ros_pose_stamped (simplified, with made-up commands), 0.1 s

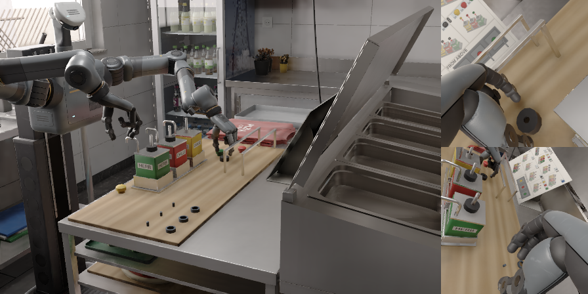R 526 -318 245, 1 0 -100, 59 81 1, 36, tips 17 21 124, 26 73 125, 6 73 125, -13 40 66. L 621 185 54, -1 0 -100, -98 19 1, 33, tips 17 -13 124, 27 -80 125, 6 -44 75, -13 -41 67. Base. Camera 1389 -1451 649, -41 86 -31, 90 43 -2
right_pose: {position: {x: 0.5260, y: -0.3183, z: 0.2449}, orientation: {x: 0.308, y: 0.951, z: 0.002, w: 0.002}}
right_gripper: {position: 0.0360}
right_thumb: {thumb_x: 0.0169, thumb_y: 0.0206, thumb_z: 0.1237}
right_index: {index_x: 0.0259, index_y: 0.0730, index_z: 0.1249}
right_middle: {middle_x: 0.0056, middle_y: 0.0733, middle_z: 0.1245}
right_ring: {ring_x: -0.0131, ring_y: 0.0403, ring_z: 0.0663}
left_pose: {position: {x: 0.6209, y: 0.1851, z: 0.0541}, orientation: {x: 0.638, y: -0.770, z: -0.004, w: 0.001}}
left_gripper: {position: 0.0328}
left_thumb: {thumb_x: 0.0170, thumb_y: -0.0127, thumb_z: 0.1236}
left_index: {index_x: 0.0266, index_y: -0.0800, index_z: 0.1250}
left_middle: {middle_x: 0.0056, middle_y: -0.0439, middle_z: 0.0748}
left_ring: {ring_x: -0.0131, ring_y: -0.0405, ring_z: 0.0667}
base: {forward: 0.0000, left: 0.0000, turn_left: 0.000}

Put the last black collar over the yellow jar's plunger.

right_pose: {position: {x: 0.5262, y: -0.3183, z: 0.2448}, orientation: {x: 0.308, y: 0.952, z: 0.002, w: 0.002}}
right_gripper: {position: 0.0365}
right_thumb: {thumb_x: 0.0170, thumb_y: 0.0212, thumb_z: 0.1236}
right_index: {index_x: 0.0262, index_y: 0.0732, index_z: 0.1249}
right_ring: {ring_x: -0.0134, ring_y: 0.0399, ring_z: 0.0661}
left_pose: {position: {x: 0.6218, y: 0.1844, z: 0.0408}, orientation: {x: 0.638, y: -0.770, z: -0.003, w: 0.001}}
left_gripper: {position: 0.0333}
left_thumb: {thumb_x: 0.0170, thumb_y: -0.0122, thumb_z: 0.1236}
left_index: {index_x: 0.0264, index_y: -0.0802, index_z: 0.1250}
left_ring: {ring_x: -0.0132, ring_y: -0.0405, ring_z: 0.0669}
